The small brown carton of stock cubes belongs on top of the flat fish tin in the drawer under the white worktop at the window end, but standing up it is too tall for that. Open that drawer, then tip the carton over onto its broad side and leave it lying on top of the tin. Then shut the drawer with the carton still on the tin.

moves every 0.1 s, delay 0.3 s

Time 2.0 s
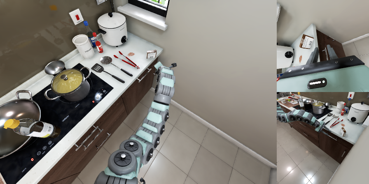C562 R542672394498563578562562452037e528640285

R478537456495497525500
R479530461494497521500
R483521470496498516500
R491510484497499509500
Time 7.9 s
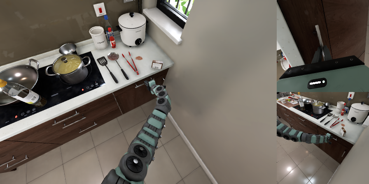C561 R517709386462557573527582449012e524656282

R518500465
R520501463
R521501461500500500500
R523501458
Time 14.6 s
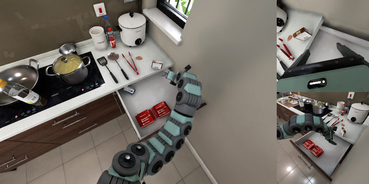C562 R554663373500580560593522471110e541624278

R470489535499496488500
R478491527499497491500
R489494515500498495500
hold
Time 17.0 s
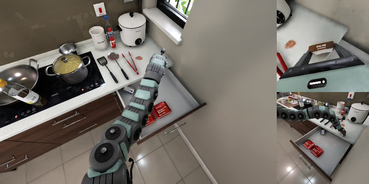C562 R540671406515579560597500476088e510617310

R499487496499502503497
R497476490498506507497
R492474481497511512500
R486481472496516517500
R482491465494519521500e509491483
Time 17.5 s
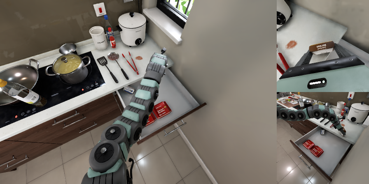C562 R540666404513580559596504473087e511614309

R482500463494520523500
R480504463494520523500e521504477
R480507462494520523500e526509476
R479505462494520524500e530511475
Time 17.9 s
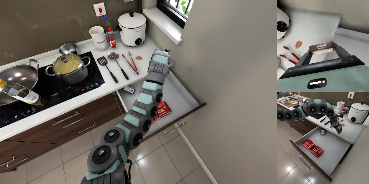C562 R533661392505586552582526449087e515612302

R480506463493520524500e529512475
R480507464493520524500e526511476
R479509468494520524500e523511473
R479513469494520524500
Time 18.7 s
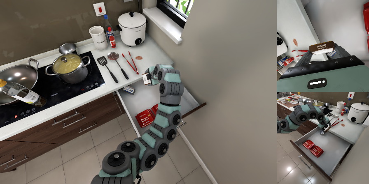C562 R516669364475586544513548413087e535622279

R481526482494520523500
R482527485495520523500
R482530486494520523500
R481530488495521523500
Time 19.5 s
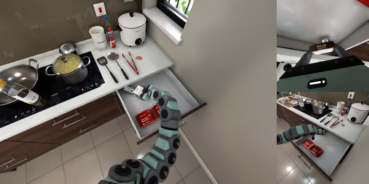C562 R500690350451568554438516423087e535647256

R471515526499506506500
R472511531e478504527
R474509530e480500528
R480509524
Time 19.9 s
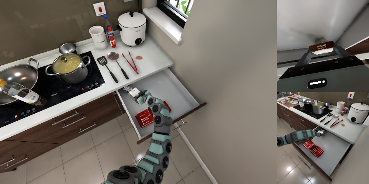C562 R489700355448561560424500435087e526657256

R484508518
R491505510
hold
hold
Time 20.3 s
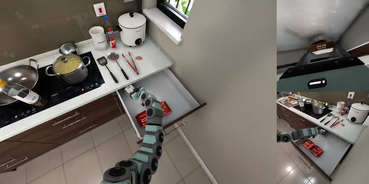C562 R481704365448561560424499435087e519658266

hold
hold
R500501500
R501503500
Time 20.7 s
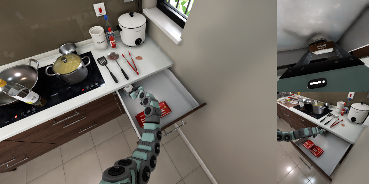C562 R480705366449561560424500435087e518658267

R501504500
R501504500
R500504500
R500504500
R500500500
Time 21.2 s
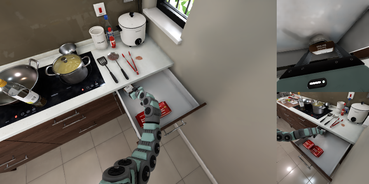C562 R480706366449561560424500435087e517659267

hold
hold
hold
hold
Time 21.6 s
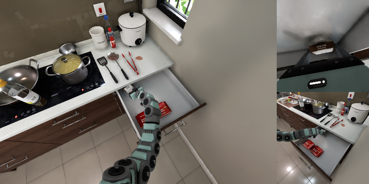C562 R480706366449561560424500435087e517659267

hold
R500500500500500500517
hold
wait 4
R502497498
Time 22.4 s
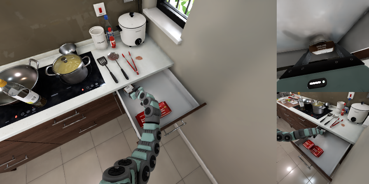C562 R480706366449561560424500435096e517659267

R509490490
R518483480
R526477470500500500500
R529474466501500501500
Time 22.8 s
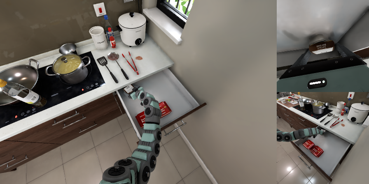C562 R481705366449561560424500435104e518659266

R534475464501501501500
R537479462502502502500e527491458
R537482461502502503500
R539485461502503503500
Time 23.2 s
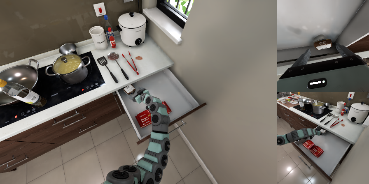C562 R492696353450561561423501436104e527656255

R539484462503503503500
R539485461503503502500
R540487461503503502500
R541489461503503502500e510497461
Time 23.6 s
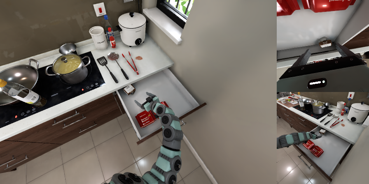C562 R509688335451558566420501440104e537652232

R540491460503502503500e509497462
R541492460503502503500
R541493460503503502500
R541495460502503502500
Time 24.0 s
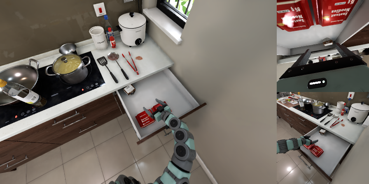C562 R525683318453554570417501444104e541651215

R541496460502503502500
R541496461503502502500
R542496460503502501500
R542497460502503502500
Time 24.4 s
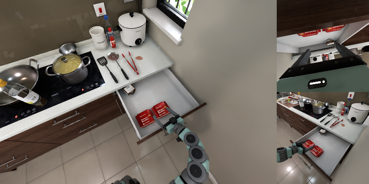C562 R542681301455550574415500448104e543651202

R541499459502503502500
R540505462502503501500
R534520468502502501500
R526536478501502501500
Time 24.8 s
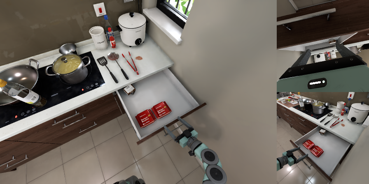C562 R559681284457546578412500452104e547651193

R513546491
R504548501
R499542504
R498531503
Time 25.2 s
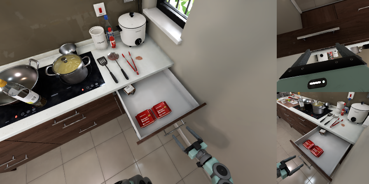C562 R570693274458543580411500454104e551654193

R499516501
hold
R500501500
hold
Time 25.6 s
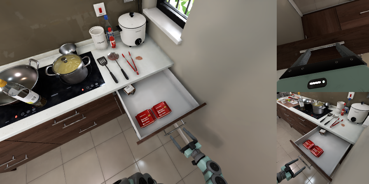C562 R569706276458543580411500454104e551659198

hold
R498500504
R495500510
R491500517
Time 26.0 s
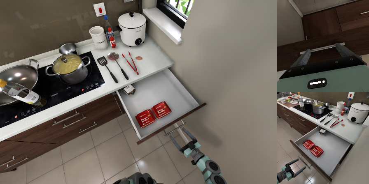C562 R569706276459544580411500454104e551659198

R488500522
R484500530
R480500538e491506515
R476500544
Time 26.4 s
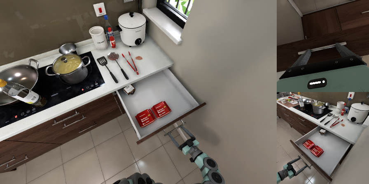C562 R566706281459545579411500454103e548660200

R474500547
R472500550
R471500553
R471500554
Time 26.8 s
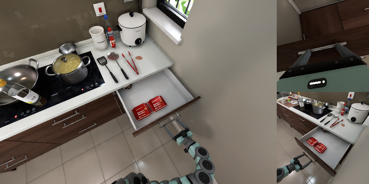C562 R558706297459545579411500454103e544663207

R471500554
R471500553
R471500554
R471500554
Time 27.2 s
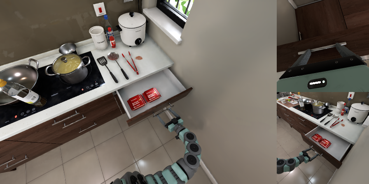C562 R548706316459545579411500454104e541665217

R471500554e490500539
R472500553
R471500553
R472500551
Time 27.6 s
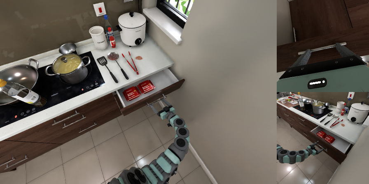C562 R536706340459544580411500454104e535667236

R473500550
R476500545
R478500540
R481500533
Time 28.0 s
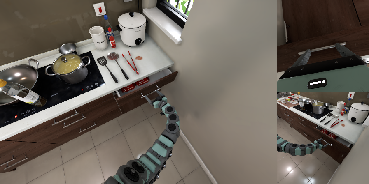C562 R525706361458544579411500454103e530666253

R484500528
R488500522
R491499517
R493500512
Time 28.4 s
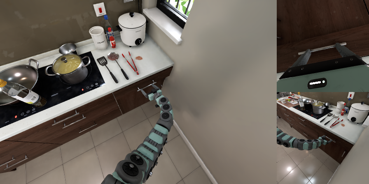C562 R518706375459544579411500454104e526664266

R496500508
R498499505
hold
hold
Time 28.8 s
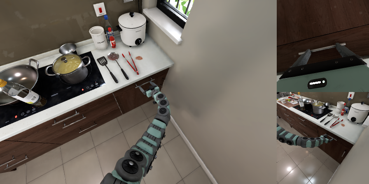C562 R515707380459544580411500454104e524663271

R504496491
R510492482
R516490472
R518489468
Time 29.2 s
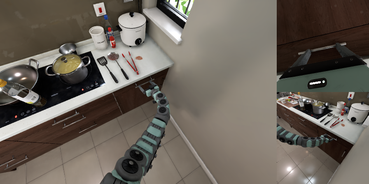C561 R515706380459544580411500454104e525663270

R517488466
R516488468e514499469
R514490474e513498474
R511493480501500501500e509499481
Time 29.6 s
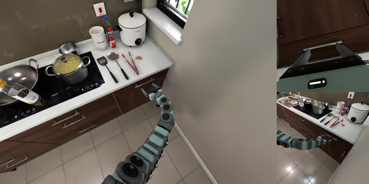C562 R521701367459545580411500454104e529664258

R506495489
hold
hold
hold
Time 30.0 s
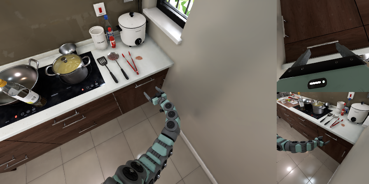C562 R526698359459544580411500454104e532664249

hold
hold
hold
hold
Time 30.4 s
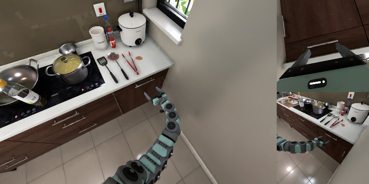C562 R526698359459544580411500454104e532664249

hold
hold
hold
hold
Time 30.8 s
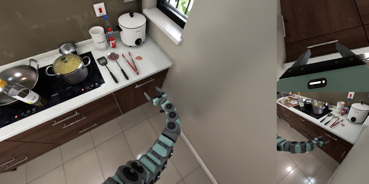C562 R526698359459544580411500454104e532664249

hold
hold
hold
hold
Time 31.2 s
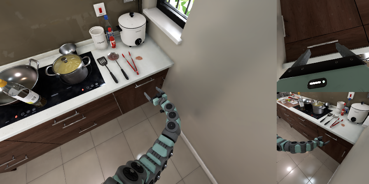C562 R526698359459544580411500454104e532664249

done
